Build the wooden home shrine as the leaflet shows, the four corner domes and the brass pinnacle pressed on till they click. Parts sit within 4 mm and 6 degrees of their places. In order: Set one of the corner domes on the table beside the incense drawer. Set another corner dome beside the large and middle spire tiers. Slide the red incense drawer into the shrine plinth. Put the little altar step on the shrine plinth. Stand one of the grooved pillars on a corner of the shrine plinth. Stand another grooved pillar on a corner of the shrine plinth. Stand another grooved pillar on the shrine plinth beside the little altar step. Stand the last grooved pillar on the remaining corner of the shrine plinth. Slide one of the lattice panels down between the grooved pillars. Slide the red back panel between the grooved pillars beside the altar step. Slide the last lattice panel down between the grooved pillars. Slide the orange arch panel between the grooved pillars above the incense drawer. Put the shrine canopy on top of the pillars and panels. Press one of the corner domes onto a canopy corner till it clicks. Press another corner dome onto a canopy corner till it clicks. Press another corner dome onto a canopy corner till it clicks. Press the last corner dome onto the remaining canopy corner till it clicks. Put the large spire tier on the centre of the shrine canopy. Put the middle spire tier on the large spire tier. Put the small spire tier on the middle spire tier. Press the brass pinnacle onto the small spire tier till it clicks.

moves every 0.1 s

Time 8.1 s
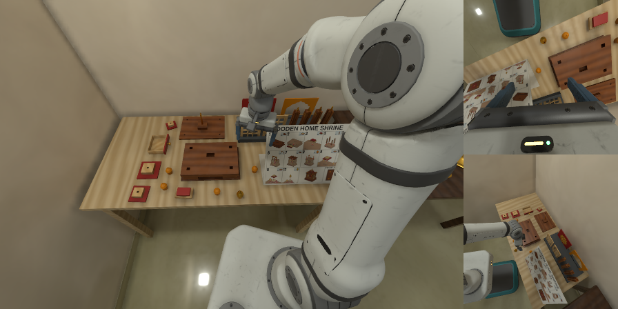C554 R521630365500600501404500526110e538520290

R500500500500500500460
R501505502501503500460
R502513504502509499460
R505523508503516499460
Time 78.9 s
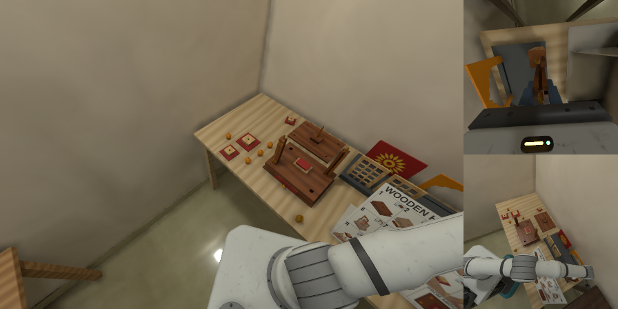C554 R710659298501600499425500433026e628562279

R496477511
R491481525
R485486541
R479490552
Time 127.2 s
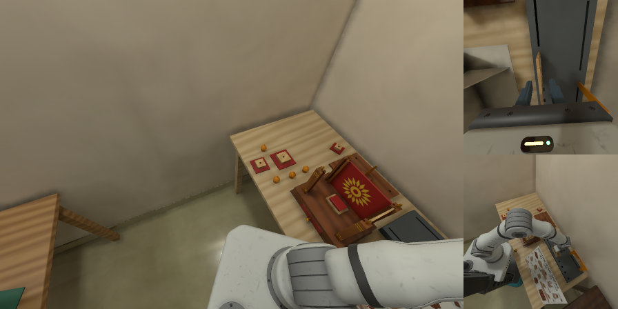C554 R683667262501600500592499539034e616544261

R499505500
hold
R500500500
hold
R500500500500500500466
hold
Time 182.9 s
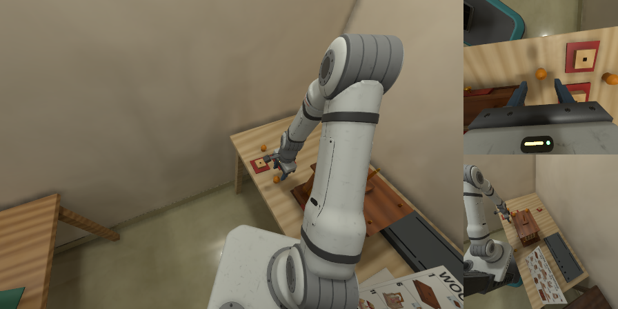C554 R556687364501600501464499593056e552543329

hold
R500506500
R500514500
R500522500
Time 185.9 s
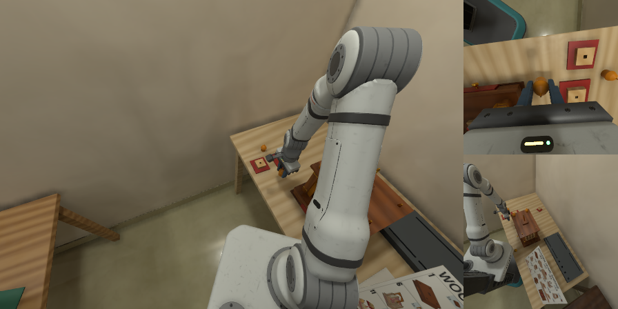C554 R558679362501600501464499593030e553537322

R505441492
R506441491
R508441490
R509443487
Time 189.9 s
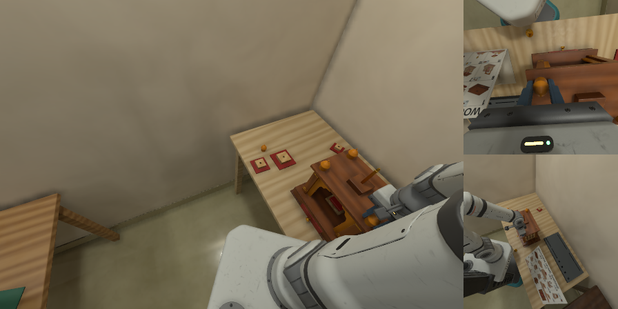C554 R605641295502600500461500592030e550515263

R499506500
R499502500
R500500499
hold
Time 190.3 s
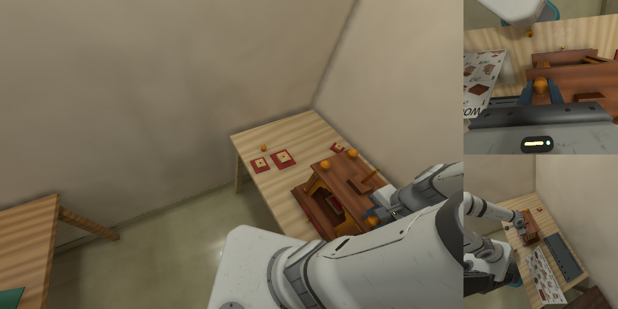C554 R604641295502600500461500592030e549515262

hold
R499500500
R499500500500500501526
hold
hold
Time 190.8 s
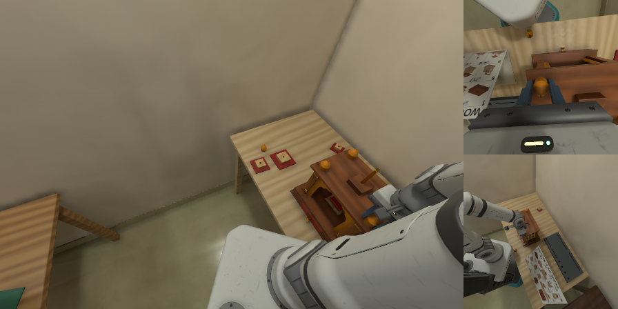C554 R604641295501600500461500592037e549515262

hold
hold
hold
R500498500
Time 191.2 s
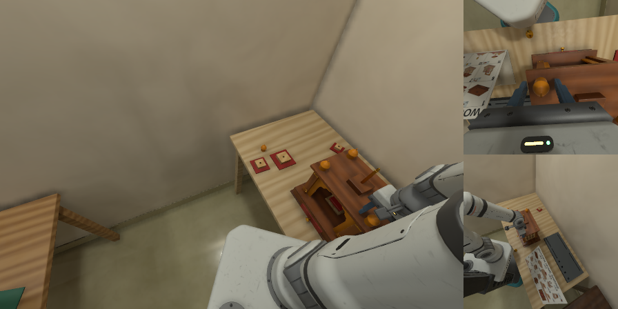C554 R604641295501600500461500592056e549515262

R501488500
R500477500
R499469501
R497468505
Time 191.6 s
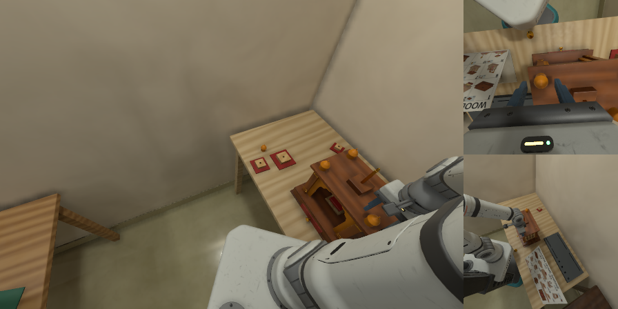C554 R604632295501600500461500592056e542515258

R492475518500499500500
R485484533500498500500
R478491545500497500500
R474496552500497500500
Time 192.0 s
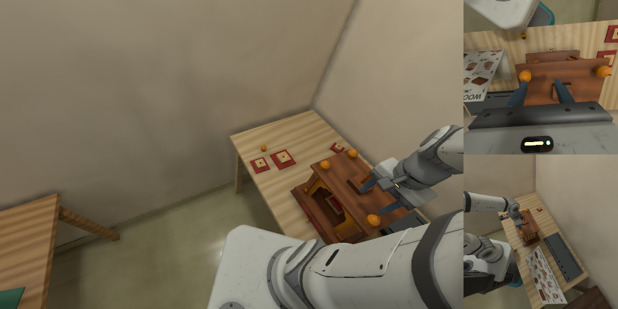C554 R600625305501600500460500591056e540515255

R472499555500497500500
R473500556500497501500
R473500556501497501500
R473501556501497501500
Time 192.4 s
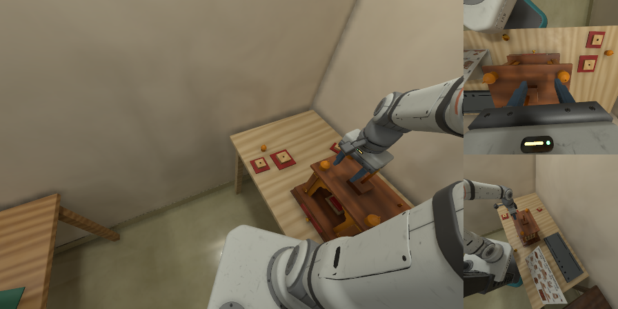C554 R586624331501600500455501589056e547515263

R472501556501497500500
R472504556501497500500
R473512553501497501500
R475522550501497501500
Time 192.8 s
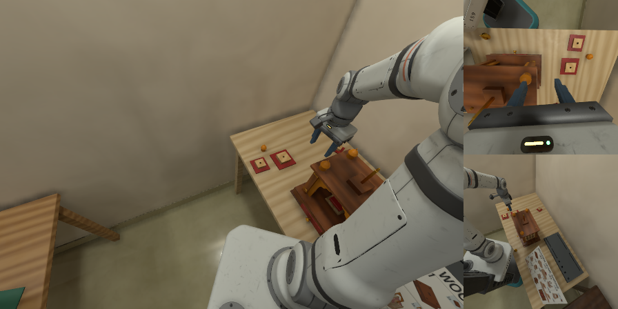C554 R576625352501600500451501587056e551517280

R478533546500497501500
R479541542500497500500
R480544540501498500500
R481545539501498500500
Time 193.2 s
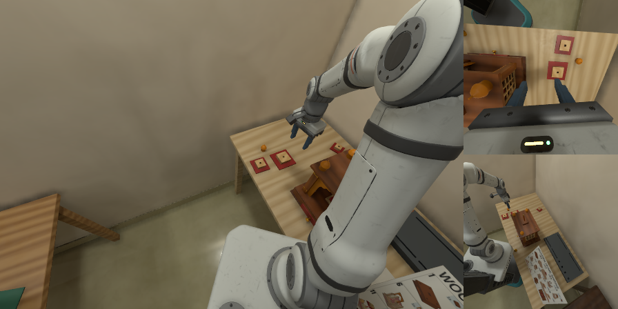C554 R565641373501600500448501585056e552525302

R481545539501498501500
R481545540501498501500
R481545539501498500500
R481545539501498500500
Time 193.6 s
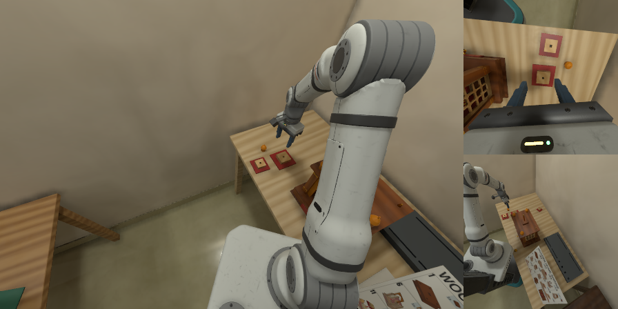C554 R557660390501600500445500584056e551537323

R481545539501498500500
R482545539501497500500
R483542536
R485537532501498500500
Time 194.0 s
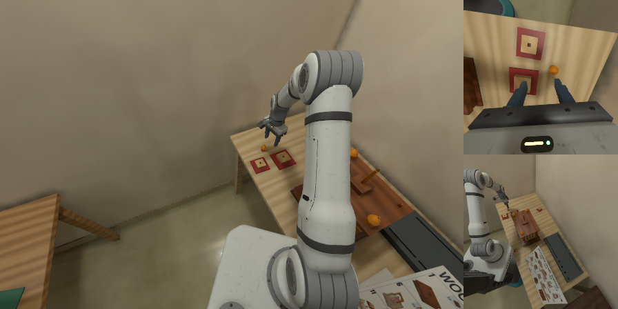C554 R549678406501600500442500582056e547555340

R489528524
R492519516
R497509507
R499503502
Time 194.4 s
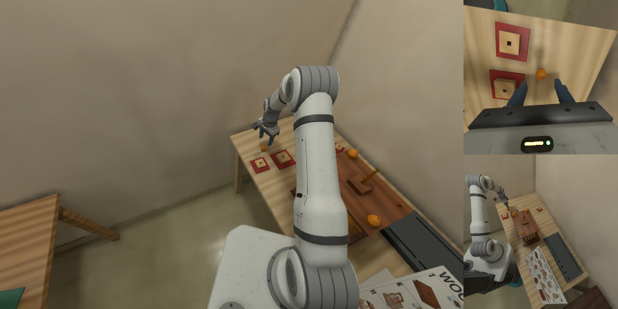C554 R545687414501600501441500581056e545564346

hold
hold
R501506500
R501514500
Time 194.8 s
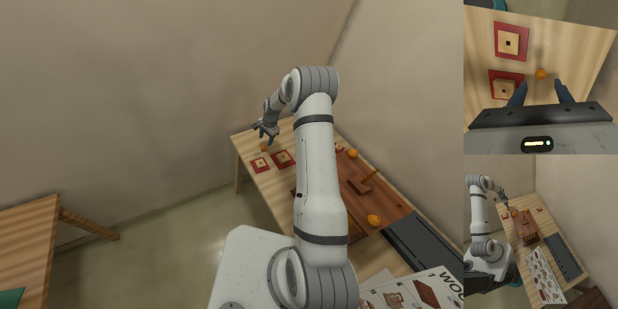C554 R545688414501600501441499581056e545565347

R500523500
R500527500
R500527500
R500524499
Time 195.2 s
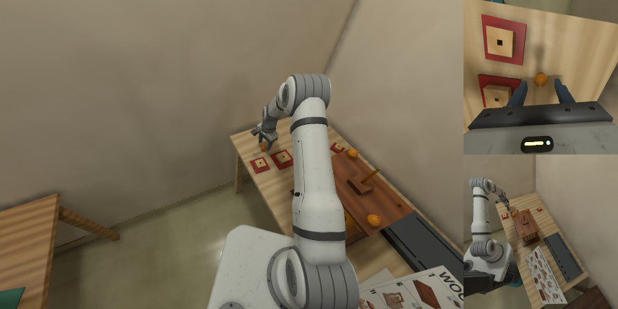C554 R545698414501600501441500581056e545572350

R500518499
R500512500
R500506500
hold
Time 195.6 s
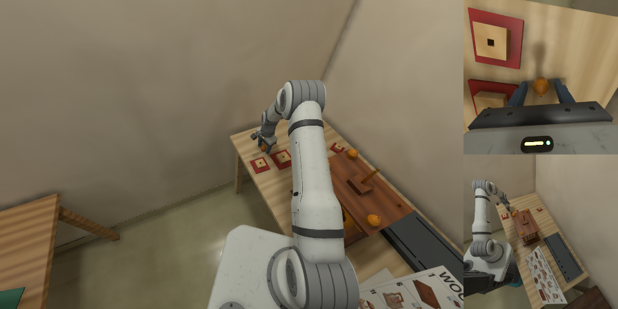C554 R545704414501600501441500581056e545576352

hold
R500500499500499500460
R500500500500499500460
R500500500500500500460
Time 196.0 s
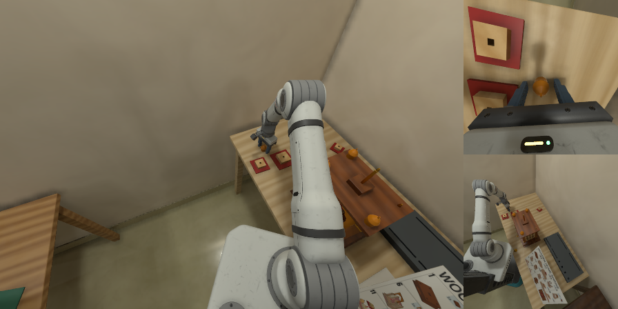C554 R545704414501600501441500580049e545576352

R500499500500501500460
R500500499500500500460
R500500500500500500465
R500500500
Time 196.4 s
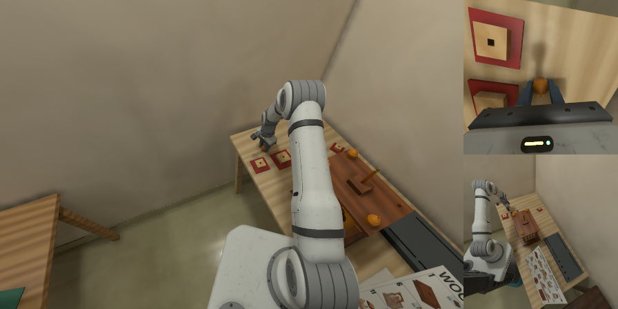C554 R545704414501600501441500581031e545576352

hold
R500498499
R502490497
R506480493
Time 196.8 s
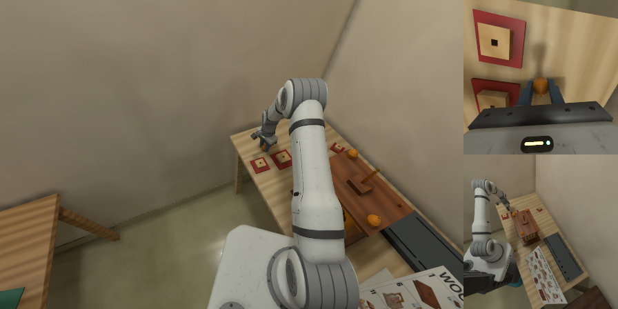C554 R546702413501600501441499581031e545575351

R514469485
R522463476
R527458471
R529457469499499500500
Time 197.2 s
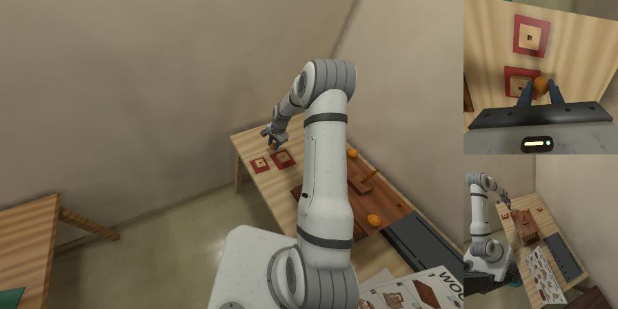C554 R556685403501600502441499581031e550559343

R530456469
R531456469
R531456469
R531456470
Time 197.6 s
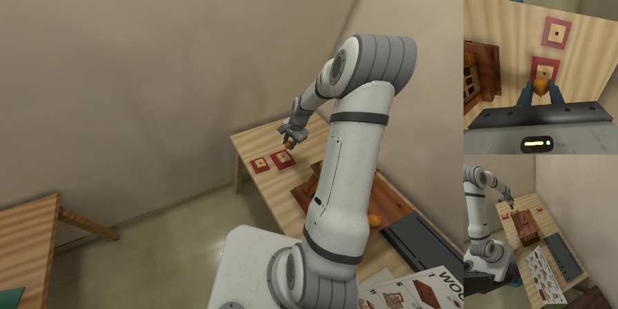C554 R569667390500600501440499580031e557543328

R532456470
R532456470
R532456470
R532456471
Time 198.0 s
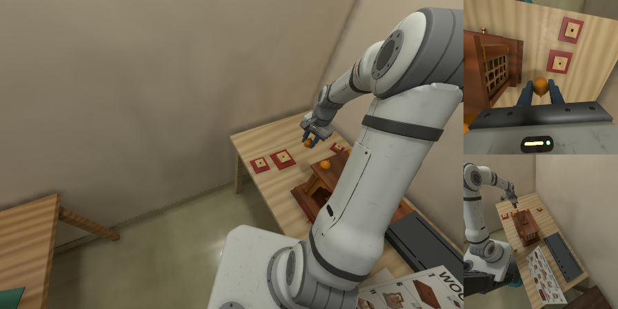C554 R583648376501600501440500580031e560530311

R532456471499499500500
R532456470
R532458469
R533461467
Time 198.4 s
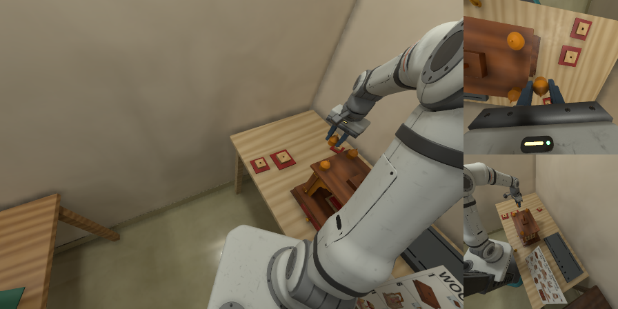C554 R596629363500600501440500580031e561522294

R536470463
R539481459
R540493456
R539502453
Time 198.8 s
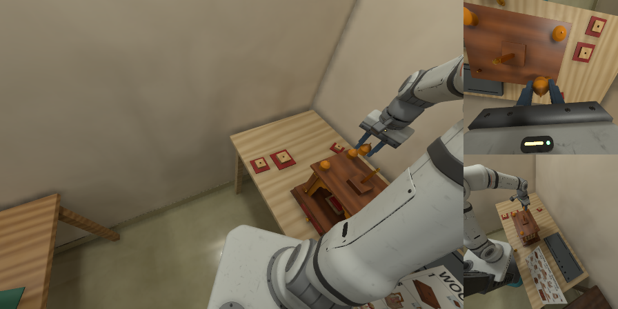C554 R613623345500600500440500580031e562519282

R537508451500499499500
R535511450
R533513449
R530513449
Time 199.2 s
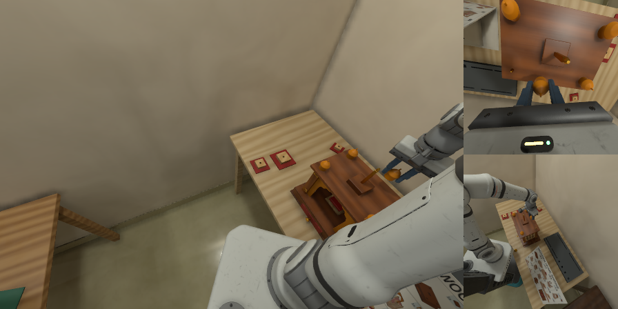C554 R627627323501600501439500579031e565518276

R525512452499499500500
R519512458
R512514473
R506514487
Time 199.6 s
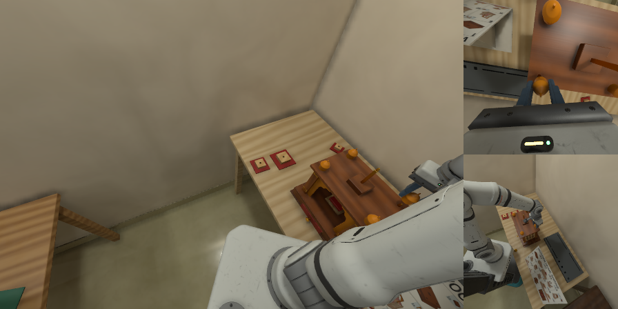C554 R634632309500600500438500579031e568518273

R502509496
hold
R500500500
hold
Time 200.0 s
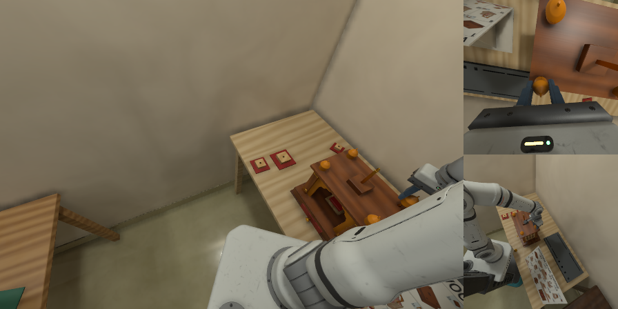C554 R634634307501600500438501579031e569519273

R500501501
R500503501
R500506501
R500507500
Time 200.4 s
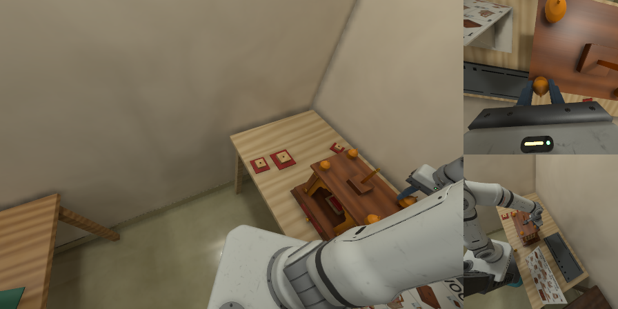C554 R634636308501600500438501579031e570519273

R500507500
R500507500
R500507500
R500507500
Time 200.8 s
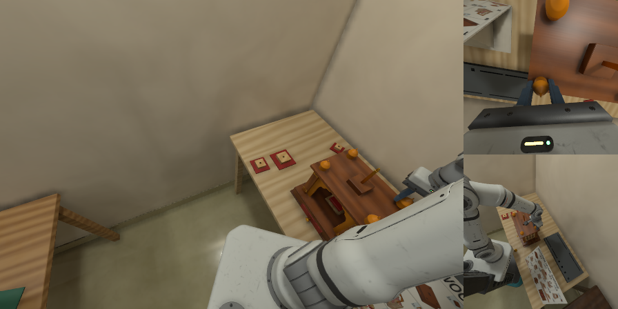C554 R634639308501600500438501579031e572520274

R500506500
R500505500
R500505500
R499506500
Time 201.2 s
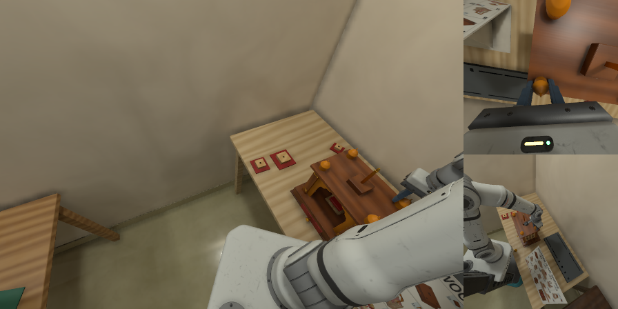C554 R635641308501600500438501579031e573520275

R499509500
R500511500
R499512499
hold
